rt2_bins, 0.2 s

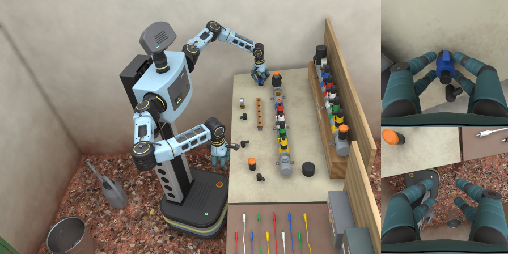R 406 -251 216, 0 0 -100, 12 -99 0, 35, tips 18 -25 131, 19 26 131, -19 25 131, -19 -25 131. L 333 593 41, 0 0 -100, -96 27 0, 25, tips 18 21 131, 19 -21 131, -19 -21 131, -19 21 131. Base. Camera 902 -1130 1380, -42 61 -67, 89 40 -20

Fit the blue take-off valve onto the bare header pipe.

0 128 128 128 128 128 128 176 128 128 128 128 128 128 128 128 128 128 128 128 128 128 127 128 128 128 215 128 125 128 128 131 128 128 132 128 128 124 128 128 128 128
